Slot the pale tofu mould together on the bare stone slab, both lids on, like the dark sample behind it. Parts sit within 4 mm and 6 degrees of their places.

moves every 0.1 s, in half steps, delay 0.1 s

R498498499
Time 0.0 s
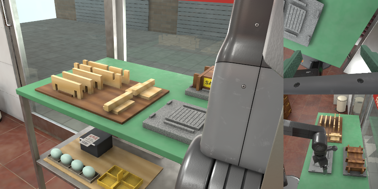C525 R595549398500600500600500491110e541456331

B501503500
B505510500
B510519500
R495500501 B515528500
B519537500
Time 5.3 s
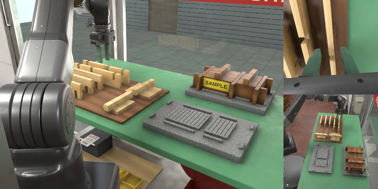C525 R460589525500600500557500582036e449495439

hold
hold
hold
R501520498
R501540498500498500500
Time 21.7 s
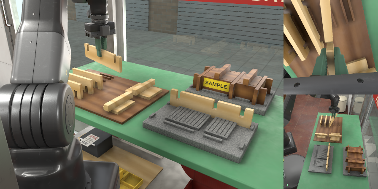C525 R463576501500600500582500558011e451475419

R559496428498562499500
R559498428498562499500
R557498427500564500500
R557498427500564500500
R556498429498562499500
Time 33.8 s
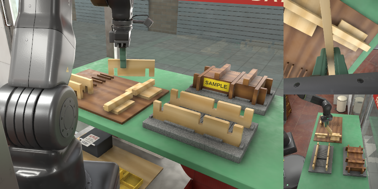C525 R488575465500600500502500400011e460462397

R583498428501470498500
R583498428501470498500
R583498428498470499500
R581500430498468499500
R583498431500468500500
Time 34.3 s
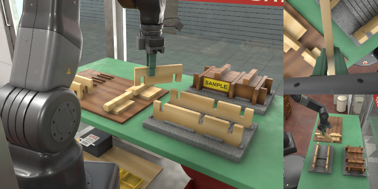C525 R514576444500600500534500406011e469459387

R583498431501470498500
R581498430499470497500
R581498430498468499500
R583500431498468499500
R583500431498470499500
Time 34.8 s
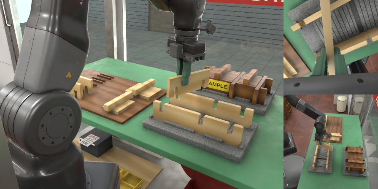C525 R537576424500600501560501420011e478459382

R583498431499470497500
R581500430501470498500
R581502430500470500500
R579506433498472499500
R560510450499482497500
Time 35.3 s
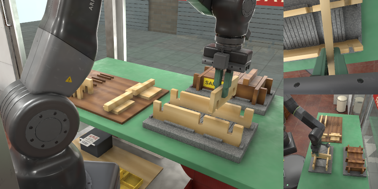C525 R558576407500600501579501439011e488461379

R537514469
R518508485
hold
hold
R497500501
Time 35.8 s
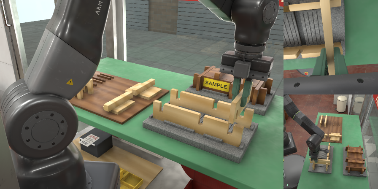C525 R565578401501600501582500443011e495463378

R497502501
R497518501499498502500
R497536501
R497542501
R497538501
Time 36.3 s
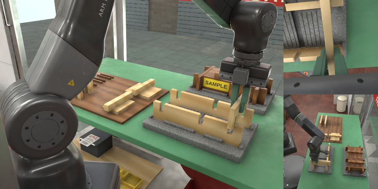C525 R565584401500600500582500443011e497465380

R497536498
R498532499
R498534499
R498534499500500500521
R498522499
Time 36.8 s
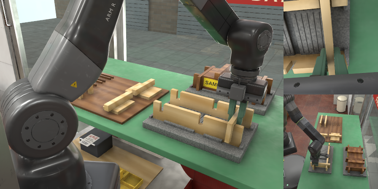C525 R565594401500600500582500443011e503469383

R497510501
hold
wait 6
R496498500
hold
hold
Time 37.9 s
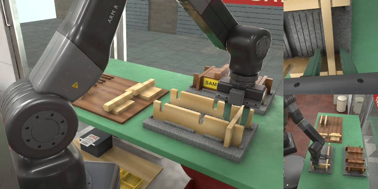C525 R565597401500600500582500443032e504470384

R498500499
hold
R498494499
R498472499
R493448503
R470440515501494498500
R445444530500486500504
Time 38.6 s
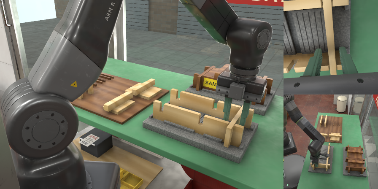C525 R564591401500600500582500443032e501467382

R424462541500478500500
R415480549500470500500
R411492552500468500500
R410498549500468500500
R410500549500466500500
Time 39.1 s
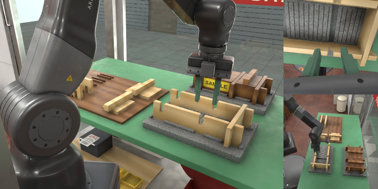C525 R542582414501600500594499466036e481460381

R409498551502466501500
R409498551501468503500
R410500549499468502500
R412500550500466500500
R411500552502466501500
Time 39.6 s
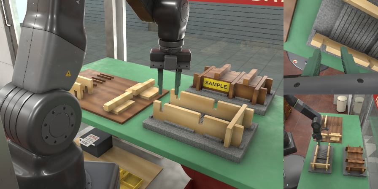C525 R519582427500600500600500494036e472458382

R411500552502468501500
R410500549502468501500
R410498549501468503500
R411498552499468502500
R411500552500466500500
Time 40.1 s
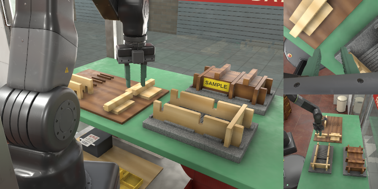C525 R495582441500600500597500526036e462457385

R411500552502466501500
R411500552501466503500
R411500552501468503500
R411500552502468501500
R412500550502468501500
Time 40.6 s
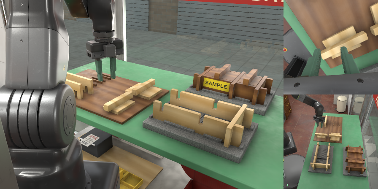C525 R467582457500600500582500558036e452460392

R412500550500466500500
R413502553499468502500
R413510553501470503500
R418518547502474501500
R441524532502484501500
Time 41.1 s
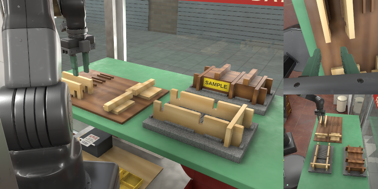C525 R443584471500600500560500580036e441465402

R467528516
R488518504
R497504501
hold
hold
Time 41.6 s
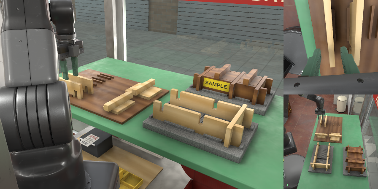C525 R436589475500600500557500582036e438467406

hold
hold
R504498498
R505498496
hold
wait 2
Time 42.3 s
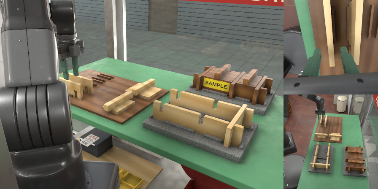C525 R436588475500600500557500582036e439467406

R496520502
R492540505
R493546503
R497540498500500500464
R499526497
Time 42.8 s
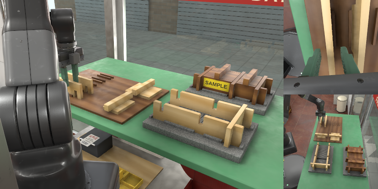C525 R435597476500600500557500582036e437470411

R501510498
R500502500
hold
hold
R501500498
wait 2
R501472498
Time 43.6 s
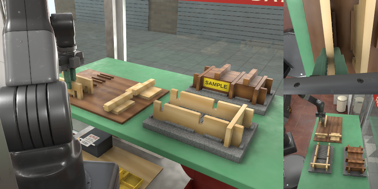C525 R435599476500600500557500582011e436472413

R502442497
R510416492500502500500
R522408487500504500500
R546422474500516500500
R570446460500528500500
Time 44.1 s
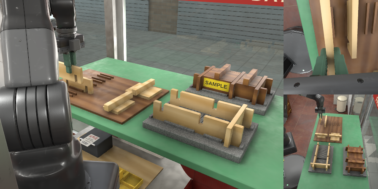C525 R438581474500600501559499581011e440465403

R584470452500534500500
R586486449498536499500
R586494449498538499500
R588498450500538500500
R588500450500536500500
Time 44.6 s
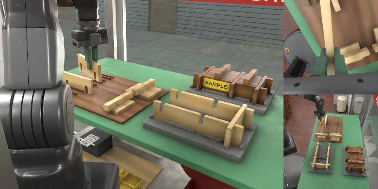C525 R462575461500600500583500556011e450459390

R588500450499536497500
R588498450499536497500
R586498449500536500500
R586500449500538500500
R588500450499538497500
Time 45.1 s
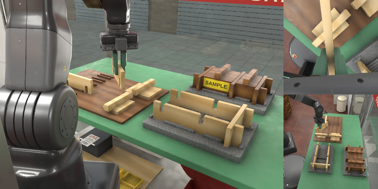C525 R486575447499600501597501524011e458456383

R587500452499536497500
R587498452501536498500
R588498450501536498500
R588500450498536499500
R587500452498538499500
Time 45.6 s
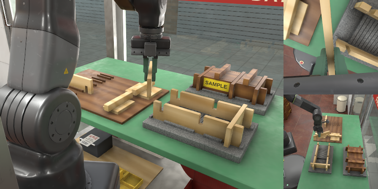C525 R511575433500600501599500488011e465456379

R589498453499538497500
R587500452499536497500
R587502452500536500500
R588502450500536500500
R586506454498532499500
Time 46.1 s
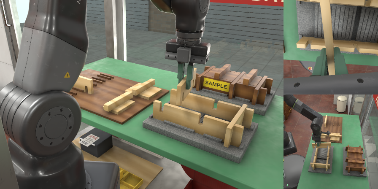C525 R535575420499600501589501454011e475458379

R566512463499520497500
R543516475499508497500
R521508489
hold
hold
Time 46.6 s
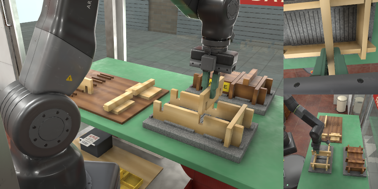C525 R549578412500600500582500443011e485460380

hold
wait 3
R496500500
hold
R497498501
hold
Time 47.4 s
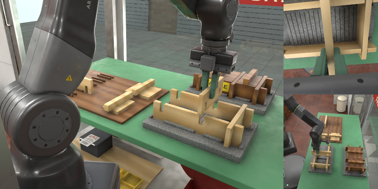C525 R548578413501600500582500443011e485460380

hold
R498518499
R498536499
R497540501502500501500
R497538501
R498536499
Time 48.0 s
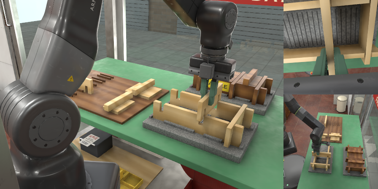C525 R548585413500600500582500443011e488462383

R498534499
R498534499
R498534499500500500521
R498522499
R498510499
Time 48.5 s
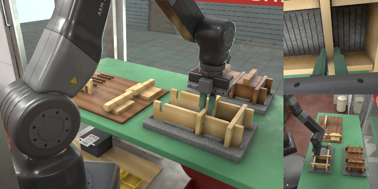C525 R548595413500600501582501443011e494466388

hold
hold
hold
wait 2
R496472500
R492446502
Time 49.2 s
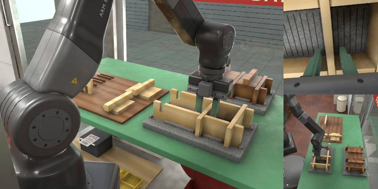C525 R548596413500600500582501443032e494466388

R471438518500494500500
R448446536500484500504
R432464548500474500500
R425482551500468500500
R422494553500466500500
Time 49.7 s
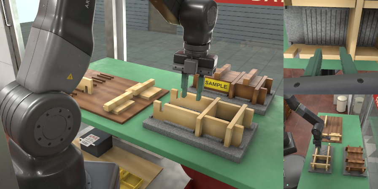C525 R536583421500600500590500456032e482460383

R422498553500464500500
R422498553500464500500
R423498554502464501500
R423500554502464501500
R423500552500464500500
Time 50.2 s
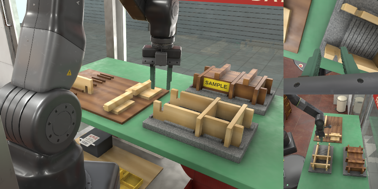C525 R512582438500600500600500492036e470459387

R423500552500464500500
R423500554501464503500
R423498554501464503500
R423498554502466501500
R423500552502466501500
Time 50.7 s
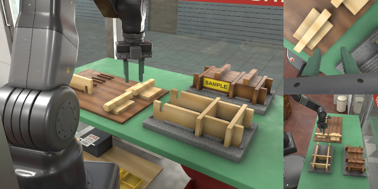C525 R493582452500600500597500524036e463460391

R424500553500464500500
R424500553500464500500
R423500554502464501500
R424498553501464503500
R423498552499466502500
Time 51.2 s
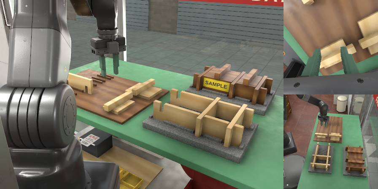C525 R472582467501600500583499555036e455462398

R423500552502466501500
R424502553502464501500
R424508553500466500500
R426518549500472500500
R446526535502484501500
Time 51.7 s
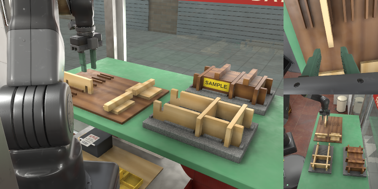C525 R448585483501600500559500581036e444469410

R470528519
R489516507
hold
hold
hold
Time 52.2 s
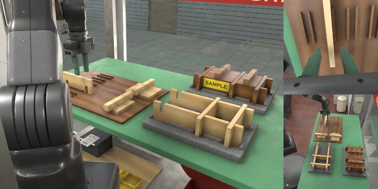C525 R444589486500600500557500582036e441472414

hold
hold
R502498497
R504498498
hold
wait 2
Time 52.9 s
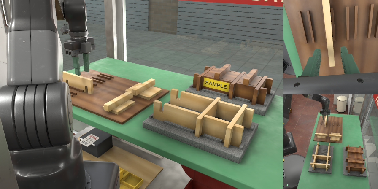C525 R444589486500600500557499582036e442471414

R496518500
R492538502
R493546503
R497542501500498500464
R499528497
